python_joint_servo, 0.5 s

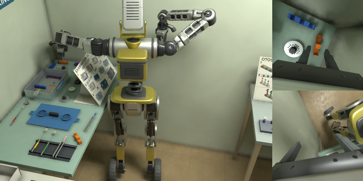R joints 149 54 -118 140 -52 82 4, 249 -181 1134, 0 0 -100, -94 34 0, 110. L joints 89 66 -119 55 -81 56 77, 463 610 886, 13 17 -98, 99 -5 13, 42. Torso joints 462. Base. Camera -1548 -123 2105, 79 6 -61, 6 -100 -1
right.servo_j([2.595, 0.938, -2.062, 2.436, -0.913, 1.423, 0.072])
right.gripper.move(0.110)
left.servo_j([1.555, 1.159, -2.081, 0.962, -1.412, 0.974, 1.349])
left.gripper.move(0.042)
torso.move(0.462)
base.move(0.000, 0.000, 0.000)

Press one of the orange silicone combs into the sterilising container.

left.servo_j([1.393, 1.052, -2.042, 0.770, -1.296, 0.907, 1.248])
base.move(0.000, 0.000, -0.001)
